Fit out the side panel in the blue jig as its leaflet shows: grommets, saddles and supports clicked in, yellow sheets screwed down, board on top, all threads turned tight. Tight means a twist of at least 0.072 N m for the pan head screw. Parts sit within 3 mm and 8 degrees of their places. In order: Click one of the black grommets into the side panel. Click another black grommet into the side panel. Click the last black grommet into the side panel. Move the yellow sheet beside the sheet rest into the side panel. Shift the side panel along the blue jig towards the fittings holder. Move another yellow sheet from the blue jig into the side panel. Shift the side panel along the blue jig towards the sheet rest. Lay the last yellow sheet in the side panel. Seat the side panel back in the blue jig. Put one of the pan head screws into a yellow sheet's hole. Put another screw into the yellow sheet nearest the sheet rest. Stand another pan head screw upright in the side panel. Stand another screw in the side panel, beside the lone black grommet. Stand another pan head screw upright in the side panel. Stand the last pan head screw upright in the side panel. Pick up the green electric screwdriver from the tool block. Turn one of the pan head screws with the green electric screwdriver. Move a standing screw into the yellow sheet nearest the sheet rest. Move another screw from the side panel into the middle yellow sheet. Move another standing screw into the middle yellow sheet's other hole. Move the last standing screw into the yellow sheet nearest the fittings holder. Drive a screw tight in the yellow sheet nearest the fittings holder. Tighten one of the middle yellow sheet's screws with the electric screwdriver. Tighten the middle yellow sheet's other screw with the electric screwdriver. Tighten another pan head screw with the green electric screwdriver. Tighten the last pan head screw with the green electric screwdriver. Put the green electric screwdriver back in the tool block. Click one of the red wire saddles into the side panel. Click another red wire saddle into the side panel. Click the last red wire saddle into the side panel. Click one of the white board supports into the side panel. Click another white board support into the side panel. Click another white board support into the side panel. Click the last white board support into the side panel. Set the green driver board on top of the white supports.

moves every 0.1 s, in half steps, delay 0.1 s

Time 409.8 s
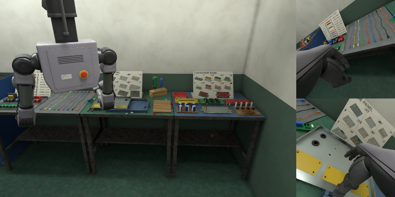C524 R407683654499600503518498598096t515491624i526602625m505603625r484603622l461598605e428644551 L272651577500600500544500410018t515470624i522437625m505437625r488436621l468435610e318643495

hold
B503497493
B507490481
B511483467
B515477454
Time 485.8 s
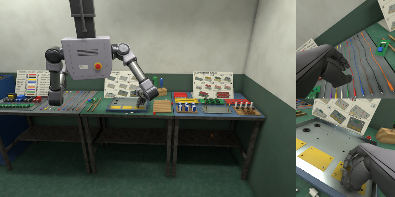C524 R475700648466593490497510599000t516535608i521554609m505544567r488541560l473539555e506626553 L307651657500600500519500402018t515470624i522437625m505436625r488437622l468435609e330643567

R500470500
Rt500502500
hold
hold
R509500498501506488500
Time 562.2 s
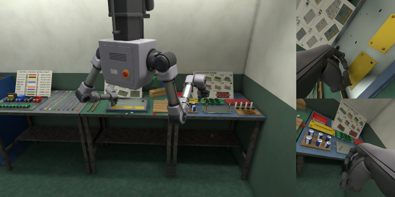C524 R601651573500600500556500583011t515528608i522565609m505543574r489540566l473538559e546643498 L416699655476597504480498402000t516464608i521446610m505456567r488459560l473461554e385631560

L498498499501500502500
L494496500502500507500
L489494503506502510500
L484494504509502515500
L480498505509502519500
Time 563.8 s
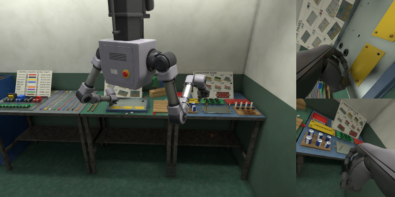C524 R601651573500600500556500583011t515528608i522565609m505543574r489540566l473538559e546643498 L411699657464593510478502402000t516464608i521446610m505456567r488459560l473461554e386632559

L502500499507502514500
L503502497509502519500
L503502497511504520500
L502502499511504521500
L502500499511502521500
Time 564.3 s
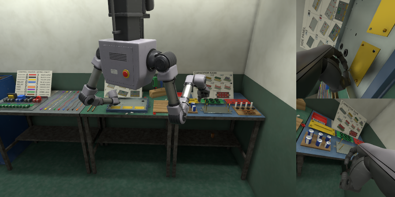C524 R601651573500600500556500583011t515528608i522565609m505543574r489540566l473538559e546643498 L411699657450585519475507403000t516464608i521446610m505456567r488459560l473461554e392635556

L502500499507502512500
hold
hold
hold
L502502499506500510500
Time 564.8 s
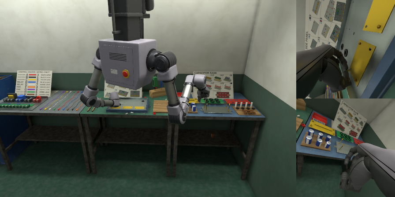C524 R601651573500600500556500583011t515528608i522565609m505543574r489540566l473538559e546643498 L411699657444580523473508404000t516464608i521446610m505456567r488459560l473461554e395637554

L504502499511502521500
L507502498512504524500
L505502497511504521500
L505502497511504521500
L505502497511502521500t500498499i500503498m500500501
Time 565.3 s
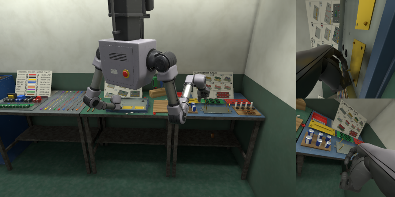C524 R601651573500600500556500583011t515528608i522565609m505543574r489540566l473538559e546643498 L411699657431566531469512406000t516464608i521446610m505456567r488459560l473461554e400639553

L502502499507502512500
hold
L498502499
hold
hold
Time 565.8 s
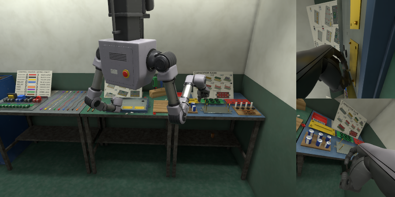C524 R601651573500600500556500583011t515528608i522565609m505543574r489540566l473538559e546643498 L412699657427559535467514407000t515464608i521446609m505456568r488459560l473461554e402640553

hold
L501502498501500502500
L501502496502500507500
L503502497503500505500
hold
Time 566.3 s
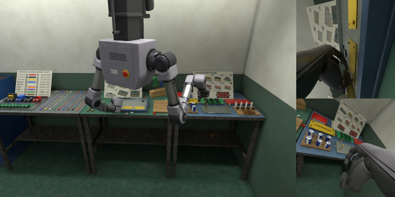C524 R601651573500600500556500583011t515528608i522565609m505543574r489540566l473538559e546643498 L412699656425556536466514407000t515464608i521446609m505456568r488459560l473461554e403640553

hold
hold
L498500501
hold
L496500501
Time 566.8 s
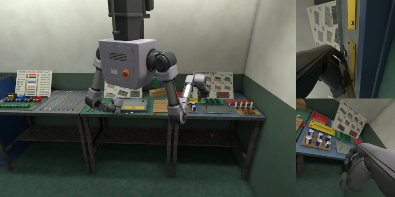C524 R601651573500600500556500583011t515528608i522565609m505543574r489540566l473538559e546643498 L412699656425556536466514407000t515464608i521446609m505456568r488459560l473461554e403640553

hold
L498500501
hold
hold
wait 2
L502500501
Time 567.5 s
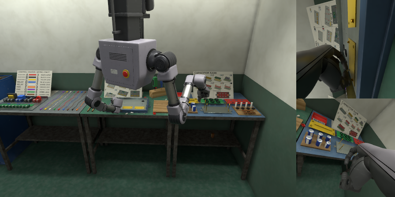C524 R601651573500600500556500583011t515528608i522565609m505543574r489540566l473538559e546643498 L411699657425556536466514407000t515464608i521446609m505456568r488459560l473461554e403640553

hold
L501502498
L501502498
hold
hold
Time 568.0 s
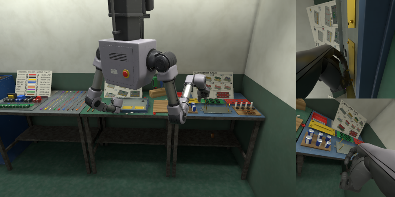C524 R601651573500600500556500583011t515528608i522565609m505543574r489540566l473538559e546643498 L411699656425556536466515407000t515464608i521446609m505456568r488459560l473461554e403640553

L500500500
hold
hold
L502502501
L502502499
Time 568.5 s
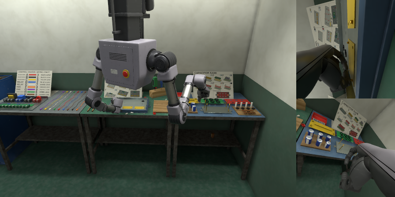C524 R601651573500600500556500583011t515528608i522565609m505543574r489540566l473538559e546643498 L411699656425556536466514407000t515464608i521446609m505456568r488459560l473461554e403640553

hold
hold
hold
hold
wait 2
L502502499
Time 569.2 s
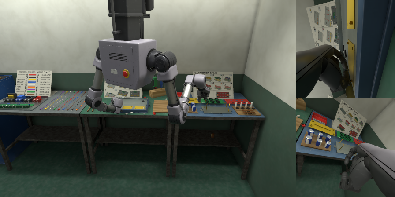C524 R601651573500600500556500583011t515528608i522565609m505543574r489540566l473538559e546643498 L412699656425556536466515407000t515464608i521446609m505456568r488459560l473461554e403640553

hold
hold
hold
Li500501500
Lt500499500
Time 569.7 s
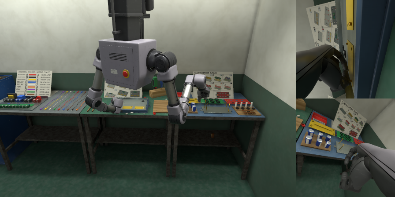C524 R601651573500600500556500583011t515528608i522565609m505543574r489540566l473538559e546643498 L412700656425556536466514407000t516462607i521449608m505456568r488459560l473461554e404640553

L500498500t500502501i501495502m500500506r500501506l500501505
L503496497t500505501i501491501
L507494496t500506501i501491501
L507488498
L502484499499500498500
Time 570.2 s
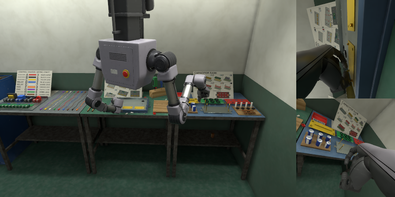C524 R601651573500600500556500583011t515528608i522565609m505543574r489540566l473538559e546643498 L413699656425556536466514407002t516466608i522441609m505457574r489460566l473462559e404640552

L498486499497500489500
L496488501493498480500
L491490502489498472500
L491490504490498468500
L489492503490498466500
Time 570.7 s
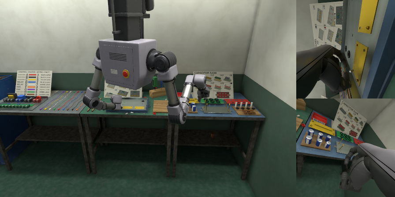C524 R602651573500600500556500583011t515528608i522565609m505543574r489540566l473538559e546643498 L413696656434568532469514406005t516468609i522439610m505456574r489460566l473462559e399638551

L491494504488498466500
L491494502488498468500
L491494502490498468500
L491496504490498468500
L489496503488498468500
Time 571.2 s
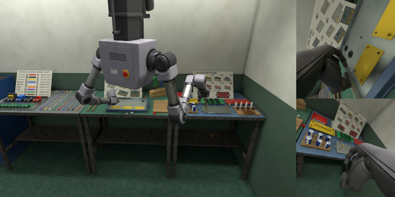C524 R601651573500600500556500583011t515528608i522565609m505543574r489540566l473538559e546643498 L411695656456586524474513404005t516468609i522439610m505456574r489460566l473462559e386632554

L489496503488496466500
L491496502490498468500
L496498501494500482500
hold
L500500500
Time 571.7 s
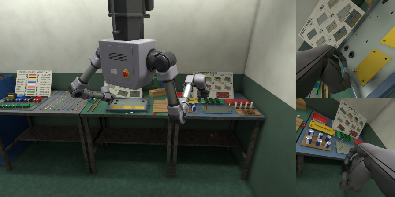C524 R601651573500600500556500583011t515528608i522565609m505543574r489540566l473538559e546643498 L409694656483597514480510403005t516468609i522439610m505456574r489460566l473462559e373621560

hold
L498500501500498500500t500497500i500502500
L499504502499488502500t500494500i500505500
L499508502501478504500
L501510502501474504500i500505500
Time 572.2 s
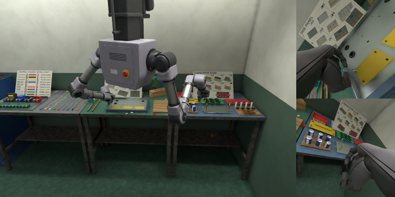C524 R601651573500600500556500583011t515528608i522565609m505543574r489540566l473538559e546643498 L409695656483598513484510402002t516466609i522441610m505456574r489460566l473462559e374623560

L499510504501474504500t500497500i500505500
L497510503503474505500i500505500
L497510503503474505500t500497500i500505500
L499506502501484502500t500496500
Lt500499499i500502499
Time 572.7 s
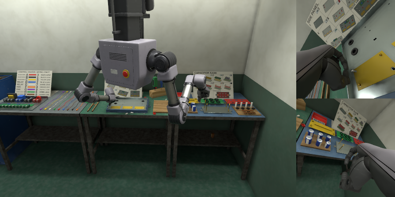C524 R601651573500600500556500583011t515528608i522565609m505543574r489540566l473538559e546643498 L408698657476597509508511401000t516461609i521448610m505456574r489460566l473462559e384631559

L498506499t501496497i500504497m500500497r500500498l500500498
L500512500t501497498i500504498r500500497
L500514500m500500497r500500497l500500497
L500516500t501497499i500504498m500500497r500500497
L500510500i500503498m500500497l500499498
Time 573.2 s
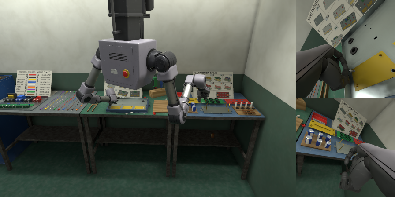C524 R602651573500600500556500583011t515528608i522565609m505543574r489540566l473538559e546643498 L408700657476597509510512401000t515460608i521450610m505456571r489460563l473462557e386632559

L502506499r500499498
L505504497t501497499
L505502495
L506502493
L508502494
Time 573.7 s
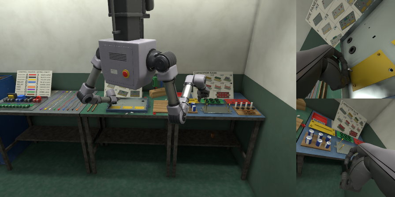C524 R601651574500600500556500583011t515528608i522565609m505543574r489540566l473538559e546643498 L409701657476597509510512401000t515459608i521449610m505456568r488459561l473461555e388633559

L508504494m500500499l500500499
L510504492r500500499
Lt501498499i500505498m500500499
L506506493l500500499
L500504494m500499499
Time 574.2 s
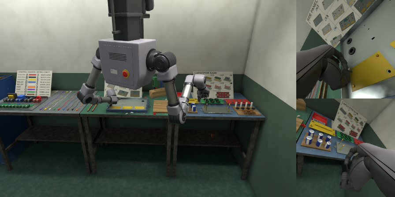C524 R601651574500600500556500583011t515528608i522565609m505543574r489540566l473538559e546643498 L410700657475596509510512401000t515458608i521449610m505456568r488459560l473461554e389634558

L495498497
L497488497t500501500i500501499m500500501r500500501l500500501
L498478499t500506501i501494500m500501505r500501504l500501504
L499472502t500509501i501490500m500501507r500501506l500501505
L499472502i501491500l500501505
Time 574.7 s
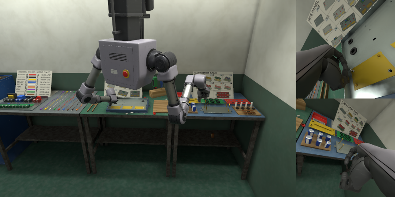C524 R602651573500600500556500583011t515528608i522565609m505543574r489540566l473538559e546643498 L409699657476597509510512401000t515459608i521450610m505456567r488459560l473461554e386632559

L500484500t500505500m500500503
Lr500500501l500500501
hold
hold
L502504499498484501500
